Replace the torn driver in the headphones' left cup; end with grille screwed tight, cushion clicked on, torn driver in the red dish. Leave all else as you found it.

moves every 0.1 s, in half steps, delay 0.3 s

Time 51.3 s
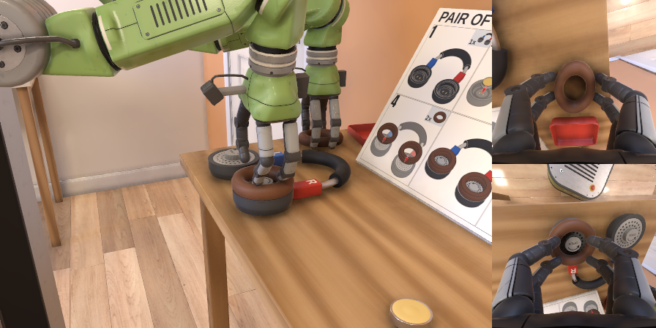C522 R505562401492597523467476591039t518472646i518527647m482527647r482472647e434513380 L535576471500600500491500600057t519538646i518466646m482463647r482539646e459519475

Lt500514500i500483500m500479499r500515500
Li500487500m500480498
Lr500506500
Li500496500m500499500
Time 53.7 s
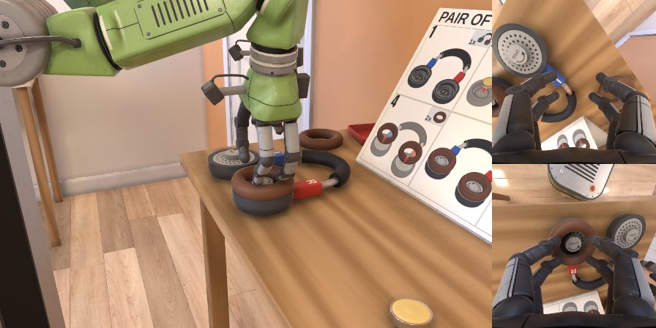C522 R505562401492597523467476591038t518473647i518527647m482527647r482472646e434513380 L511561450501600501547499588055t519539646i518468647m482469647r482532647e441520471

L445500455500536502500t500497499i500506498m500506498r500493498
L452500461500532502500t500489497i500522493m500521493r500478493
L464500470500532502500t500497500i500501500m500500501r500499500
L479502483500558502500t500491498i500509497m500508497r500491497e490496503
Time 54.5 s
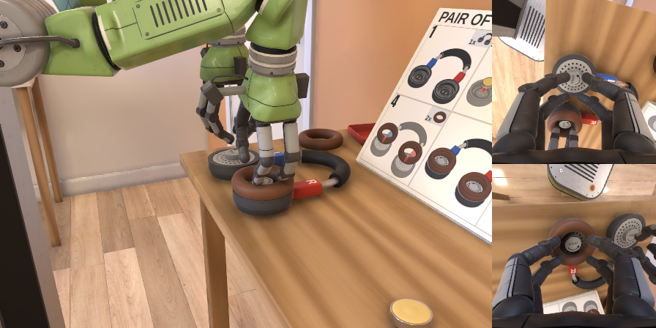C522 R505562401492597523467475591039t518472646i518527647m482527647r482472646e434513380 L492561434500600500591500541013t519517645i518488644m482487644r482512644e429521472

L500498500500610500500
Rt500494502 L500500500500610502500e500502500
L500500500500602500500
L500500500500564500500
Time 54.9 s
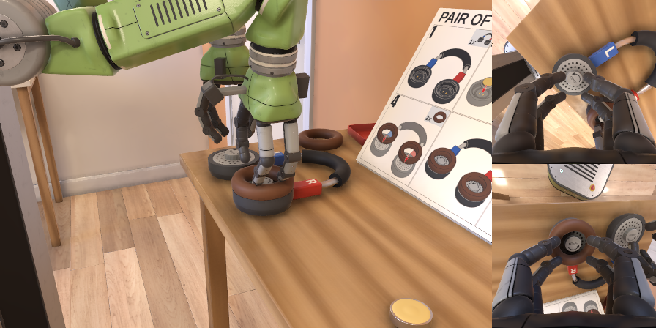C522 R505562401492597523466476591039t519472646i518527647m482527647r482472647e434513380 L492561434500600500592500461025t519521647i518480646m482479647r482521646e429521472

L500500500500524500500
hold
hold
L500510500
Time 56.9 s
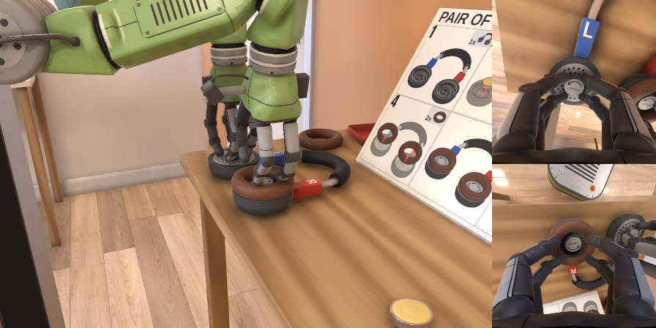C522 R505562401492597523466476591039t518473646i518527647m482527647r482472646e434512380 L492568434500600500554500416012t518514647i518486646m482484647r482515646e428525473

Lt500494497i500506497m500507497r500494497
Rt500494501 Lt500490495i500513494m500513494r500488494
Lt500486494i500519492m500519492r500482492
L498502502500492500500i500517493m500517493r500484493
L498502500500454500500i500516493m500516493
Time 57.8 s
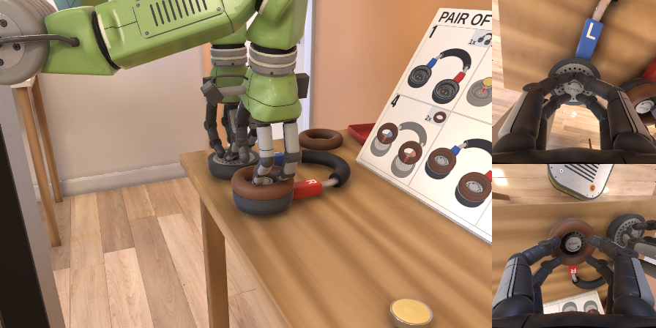C522 R505562401492597523466476591039t518473646i518527647m482527647r482472647e434512380 L492569434500600500566500424002t519509646i518491645m482489645r482510645e428524473

L500500500500388500500
L500500502500388500500
L500500500500388498500
L500500500500390498500
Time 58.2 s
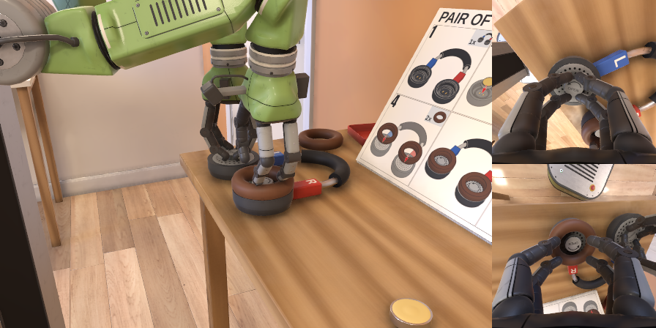C522 R505562401492597523466476591039t518472646i518527647m482527647r482472647e434513380 L492569434500600500600500496002t519508646i518490645m482489645r482510645e428522473

L500500500500390500500
Rt500494502 L500500500498388500500
L500500500500388498500e498494502
L500500500500388498500
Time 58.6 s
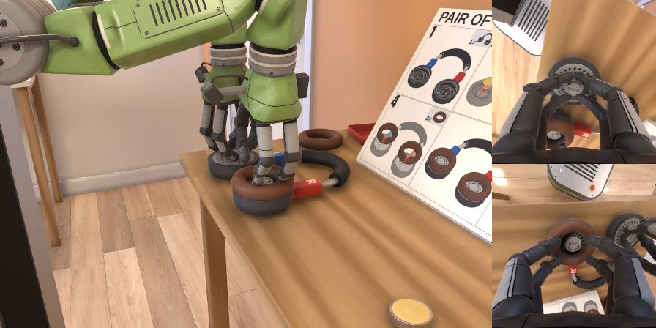C522 R505562401492597523466476591039t518472646i518527647m482527647r482472647e434513380 L492569434500600500563500577002t519508646i518490645m482489645r482510645e427518474

L500500500500388500500
Rt501494502 L500500502498390500500
L500500502500390498500
L500500500500390498500
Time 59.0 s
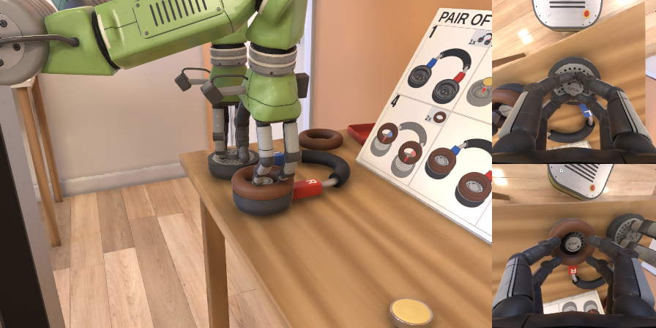C522 R505562401492597523466476591039t518473646i518527647m482527647r482472647e434513380 L492569434500600500495500600002t519508646i518490645m482489645r482510645e427516474

L498500500500388498500
L498500500500388498500
L500500500500390500500
L500500502500390500500e498492500
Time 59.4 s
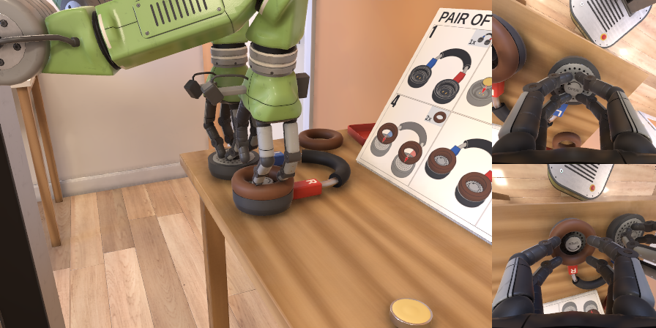C522 R505562401492597523466476591038t519473647i518527647m482527647r482472647e434513380 L492568434500600500424500564002t519508646i518490645m482489645r482510645e427513474

L500500502500388498500
Rr500497500 L500500500500388498500
L498500500500396498500
Rt500494501 L498500500500436500500t499495497i500509496m500510496r500491496
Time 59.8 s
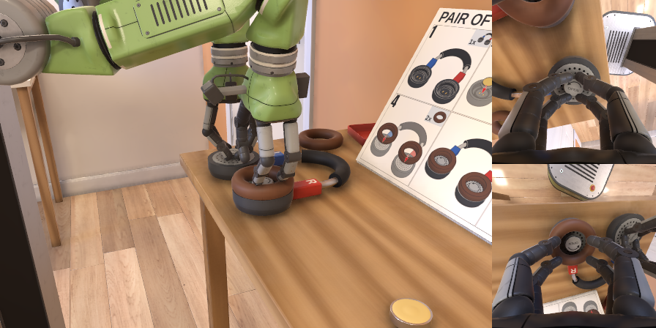C522 R505562401492597523466476591039t519473647i518527647m482527647r482472647e434513380 L492568434499600500401499487002t519508646i518490645m482489645r482510645e427510474

L498500500500476500500t499505499i500498499m500498499r500502499
Rr500498501 Lt499512501i500490501m500491501r500510501
Lt499512501i500488501m500490501r500510501
L500498500t499511502i500488502m500490502r500510502
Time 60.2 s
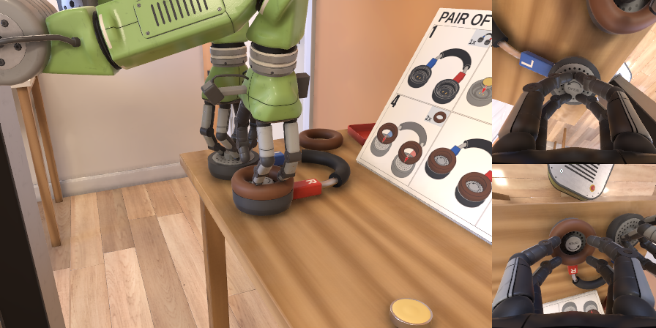C522 R505562401492597523466476591039t519473646i518527647m482527647r482471646e434513380 L492568434500600500432500427002t519508645i518490645m482489645r482510645e426507474

Rt500494502 Lt500507501i500494501m500494501r500508501
Lt500502501i500499501m500496501r500506501
L500500500t500503500i500497500m500493500r500508500
L500490500m500493500r500507500
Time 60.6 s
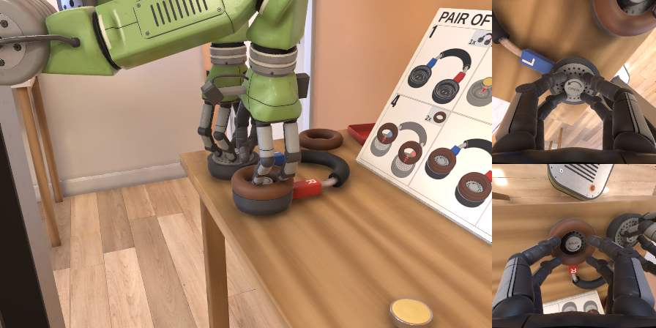C522 R505562401492597523466476591039t519473646i518527647m482527647r482472646e434513380 L492568435500600500433500425026t518521646i518480646m482480646r482519646e426507474

L500480500500508500500t500498500i500501500m500501500r500499500
Rr500498501 L500484500500546500500t500494498i500508498m500509498r500492498
L500494500502586500500t500489497i500515496m500517496r500484496
Re498502500 L500500500502606500500t500499500i500501500m500502500r500498500e504520498
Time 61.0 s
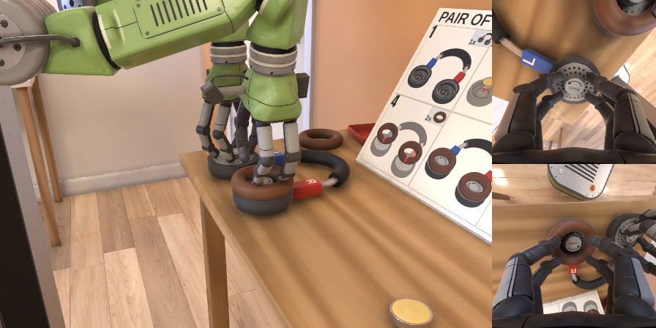C522 R505562401492597523466476591039t519473646i518527647m482527647r482472647e434513380 L492567435500600500433500426033t518525647i518476647m482474647r482528647e426507474

Rr500499501 L500500498500610502500t500500501i500500501m500500501r500500501
L498500500500612502500t500504502i500493502m500494502r500504502
L500498500500612500500
L500500500500612500500
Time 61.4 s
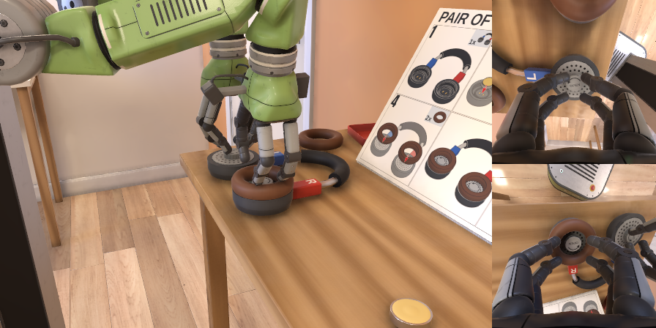C522 R505562401492597523466476591039t519473646i518527647m482527647r482472647e434512380 L492565435501600500405501470015t518517645i518486644m482485645r482517644e426508474

Rt499493502 L500500500502612502500
L500500500502610502500
L500500500500610500500
L500500500500610500500
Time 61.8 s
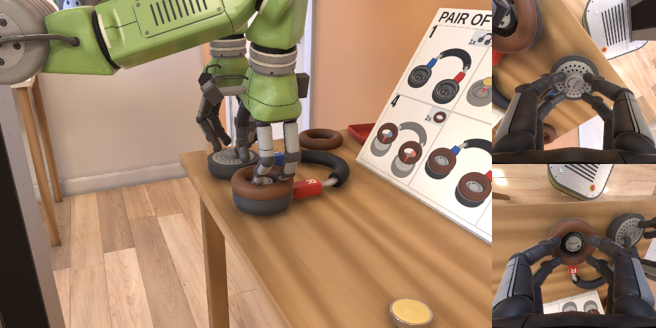C522 R505562401492597523466476591039t519473646i518527647m482527647r482472647e434512380 L492565435500600500414501551025t518521647i518480646m482479646r482521646e426511474

Rt500493501 L498500500502610502500
L500500498500612502500
L500502500500612500500
L500500500500610500500
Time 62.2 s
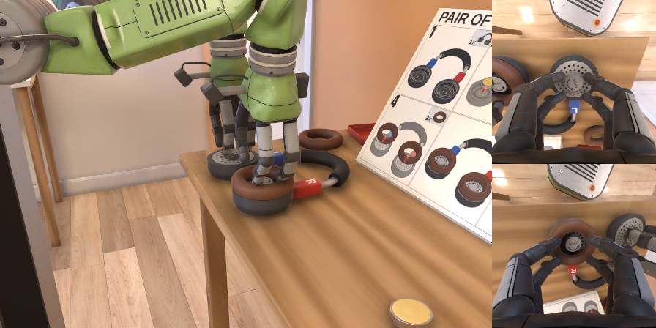C522 R505562401492597523467476591039t518473647i518527647m482527647r482472647e434512380 L492565435500600500479500598026t518521647i518479646m482479646r482521646e427514474

L500500500502610500500
L500500500500610500500
L500500500500610502500
Rt501493502 L500500500500610502500
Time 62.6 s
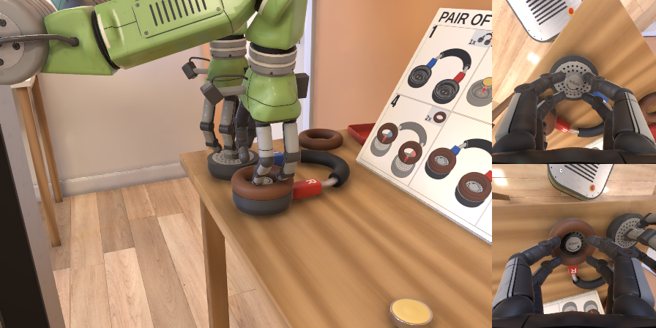C522 R505562401492597523467476591039t518472646i518527647m482527647r482472647e434512380 L492565435500600500558500582026t518521647i518479646m482479646r482521646e427517474

L500500500500612500500
Rt501494502 L500500500500612500500
L500500500502612500500
Rr500498500 L500498500500610500500
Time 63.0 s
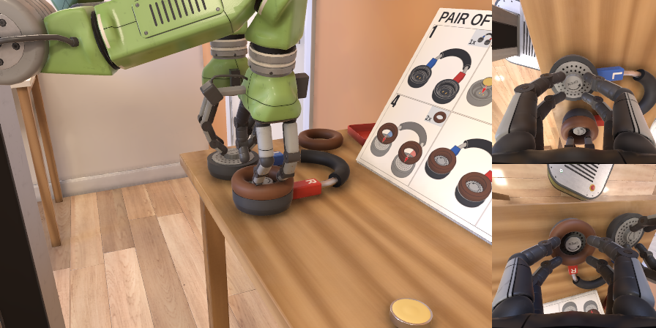C522 R505562401492597523467476591039t518472646i518527647m482527647r482472647e434512380 L492565435499600500600501503026t518521647i518479646m482479646r482521646e428520473

L498500500500602500500
L500500500500564500500
L500500500500524500500
hold
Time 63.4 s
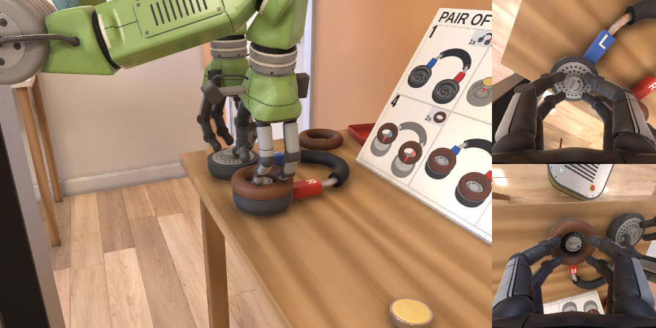C522 R505562401492597523466476591039t519473646i518527647m482527647r482472647e434512380 L492565435500600500576500435026t518521647i518479646m482479646r482521646e428522473

hold
L498506500
L498512500
Rr500498501 L498514498
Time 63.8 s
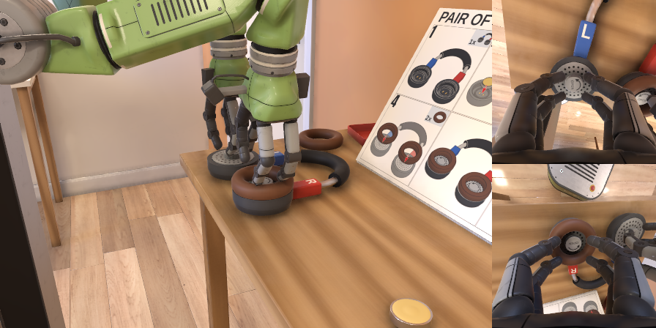C522 R505562401492597523466476591039t519473646i518527647m482527647r482472646e434512380 L492565435500600500554500416026t518521647i518479646m482479646r482521646e429523473

L500514498
L500508500
hold
Rt500494501 Lt500497500i500502500m500502500r500498500
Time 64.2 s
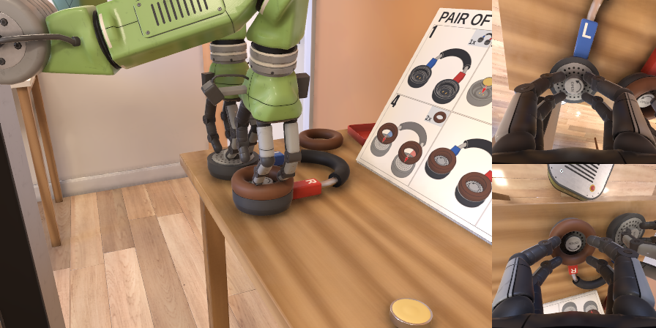C522 R505562401492597523466476591039t519473646i518527647m482527647r482472646e434512380 L492567435500600500554500416026t518521647i518479646m482479646r482521646e428524473

Lt500495500i500508500m500508500r500493500
Li500510500m500510500r500490500
Lt500495500i500505500m500505500r500496500
L498504500t500495500i500504500m500505500r500496500
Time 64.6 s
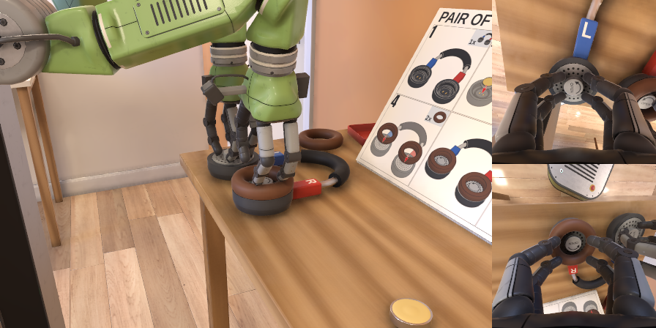C522 R505562401492597523466476591039t519473646i518527647m482527647r482472647e434512380 L492568434500600500555500416024t518520647i518480646m482479646r482520646e428524473

Lt500499499i500502499m500502499r500498499
Lt500497498i500507497m500507497r500493497
Lt500494497i500512495m500512495r500488495
L498502500500492500500t500493497i500513495m500513495r500487495
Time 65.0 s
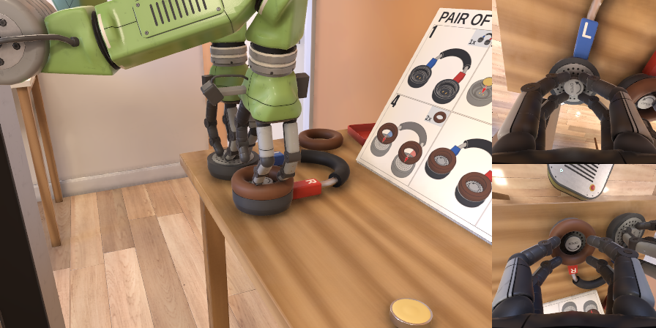C522 R505562401492597523466476591039t519472646i518527647m482527647r482472647e434512380 L492568434500600500555500416011t518513647i518487647m482485647r482515647e428524473

L498502500500454500500
Rt499494502 L500502500500412500500t500494498r500488496
L500500500500392500500
L500500500500388498500m500511496
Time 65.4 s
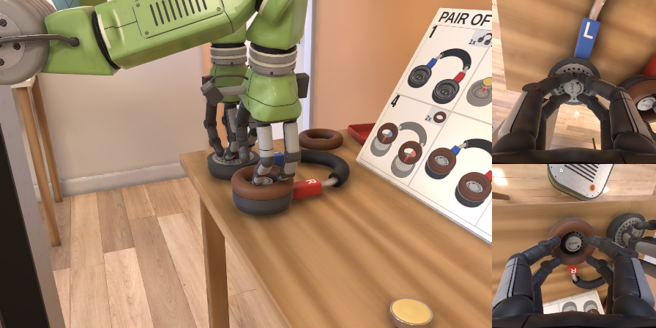C522 R505562401492597523466476591039t519472646i518527647m482527647r482472647e434512380 L492568435500600500566500425005t518512645i518490645m482488645r482512645e428523473

L500500500500390498500t500494498i500511496r500488496
L500500500500390500500m500512496
L500500500500388500500
Rt500494501 L500500500500388500500i500512495r500487495
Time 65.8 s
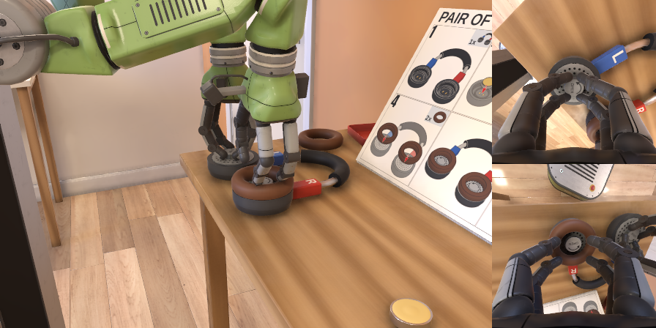C522 R505562401492597523466476591039t518473646i518527647m482527647r482472647e434512380 L492568435500600500599500486005t519511645i518490645m482488645r482512645e427521474

L500500500500390500500t500494497m500512495
L500500500500388500500e500492500
Rt501494502 L500500500500390500500
Rr500497501 L500500500500390500500
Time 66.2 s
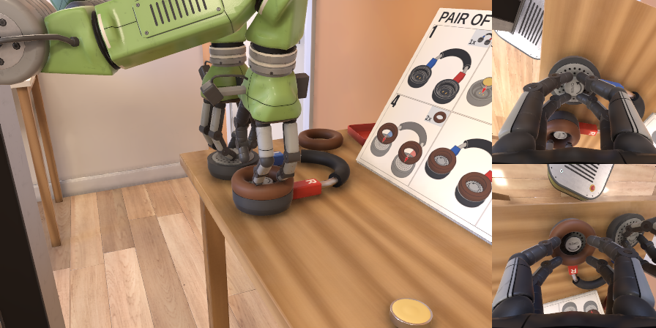C522 R505562401492597523467476591039t518473646i518527647m482527647r482472647e434512380 L492568434500600500577500563004t519511645i518491646m482488646r482512646e427518474

L500500500500388500500
L500500502500388500500
L500500502500388498500
L500500502500390498500
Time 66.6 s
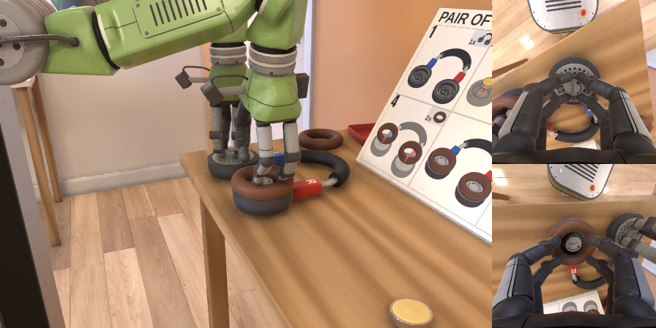C522 R505562401492597523466476591039t518473646i518527647m482527647r482472647e434513380 L492568434500600500506500600003t519510645i518491646m482488646r482512646e427516474

L500500502500390500500
L498500502498388500500e498490500
L498498502500388498500
L498498502500388498500
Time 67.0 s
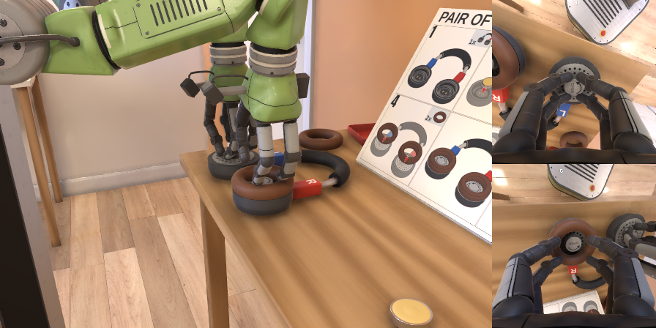C522 R505562401492597523466475591038t518473646i518527647m482527647r482472647e434512380 L492568434500600500430500572003t519510645i518491646m482488646r482512646e427512474

L500498502500390500500
Rr500496500 L500498502500390500500
L500498500500388498500
Rt500493502 L498498500500396498500e498490502
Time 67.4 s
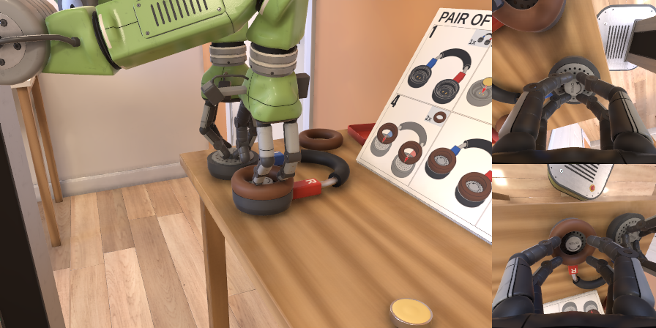C522 R505562401492597523466475591038t519473646i518527647m482527647r482473647e434512380 L492568434500600500400500497003t519510645i518491646m482489646r482511646e426509474

Rr500497501 L498500500498436500500
L500500500500476500500
hold
Rr500498501
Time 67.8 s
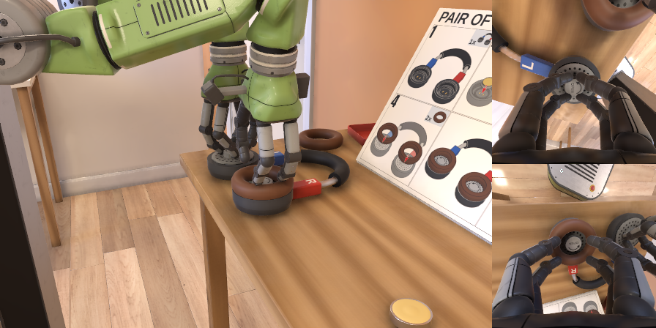C522 R505562401492597523466476591038t519473646i518527647m482527647r482471646e434512380 L492568435500600500430500429003t519510645i518491646m482489646r482512646e426506474

Rt500493501
hold
hold
Rr500499501
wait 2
L500492498
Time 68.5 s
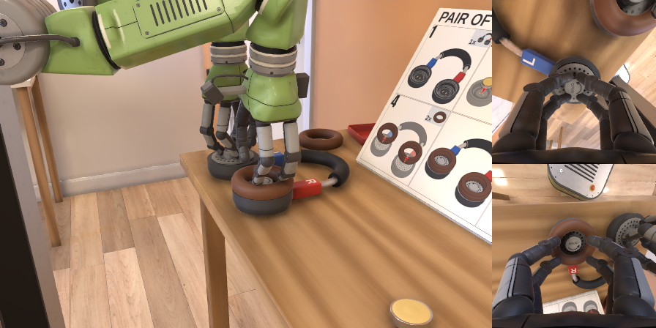C522 R505562401492597523466476591039t518472646i518527647m482527647r482471646e434513380 L492568435500600500433500425003t519510645i518491646m482489646r482512646e426505474

L500486498
Rr500500501 L500478500
L500472500
L500470500
L498472500e500496500
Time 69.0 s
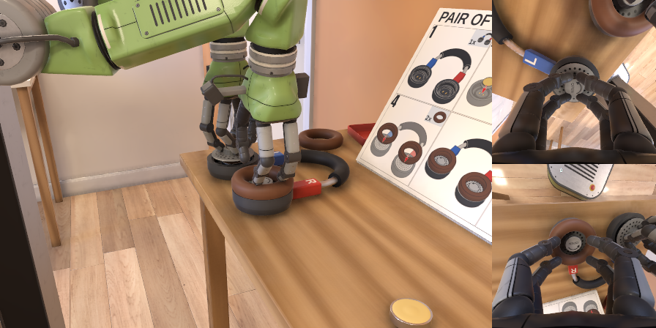C522 R505562401492597523467476591039t518473646i518527647m482527647r482471646e434513380 L492565434500600500433500426003t519510645i518491646m482489646r482512646e426504474

Rt500493502 L500482500e500502500
L500494500
hold
Rr500500501
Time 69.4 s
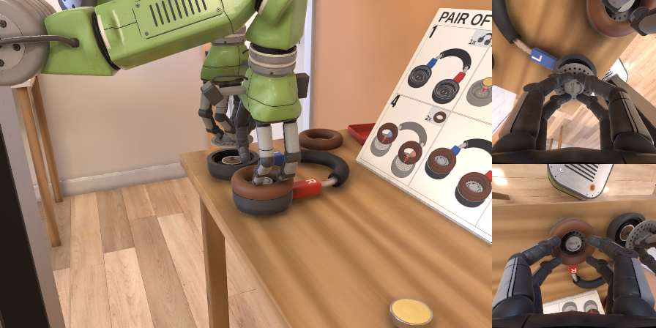C522 R505562401492597523467476591039t518473646i518527647m482527647r482471646e434513380 L492560434500600500433500426003t519510645i518491646m482489646r482512646e426503474

L500500502500502500500
L509500515500510500500
Rr500500501 L520502529500520500500
L532502542500528500500
L537502550500532500500
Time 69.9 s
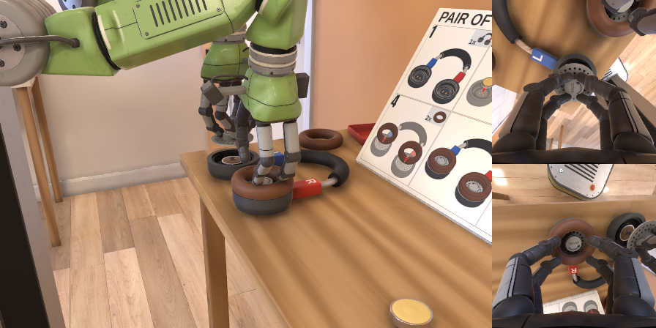C522 R505562401492597523467476591038t518473646i518527647m482527647r482472647e434513380 L492559435500600500432500427003t519510645i518491646m482489646r482512646e427503474

L539502554500534500500
Rr500501501 L539502554500536500500
L539506552502536500500
L537512550502534498500
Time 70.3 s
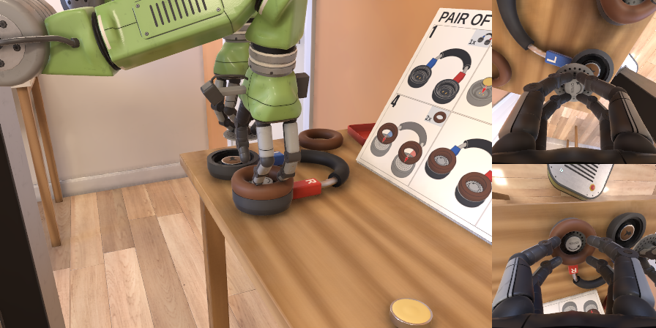C522 R505562401492597523467476591039t518473646i518527647m482527647r482472647e434513380 L498560443500600500420500440003t519510645i518491646m482489646r482512646e428505474

L532526542500534498500
L524542534500532500500
L513550521502520500500
Rr500499500 L504550508
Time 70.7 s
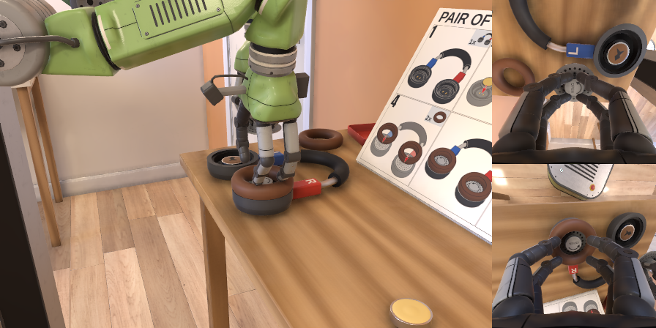C522 R505562401492597523467476591038t518473646i518527647m482527647r482472647e434513380 L507562456500600500406500466003t519510645i518491646m482489646r482512646e434508474

L500540500500502498500
L498526500t499495498i500511495
L498514500t499499499i500505497m500506497r500493497
Lt499508501i500493500m500495500r500505500
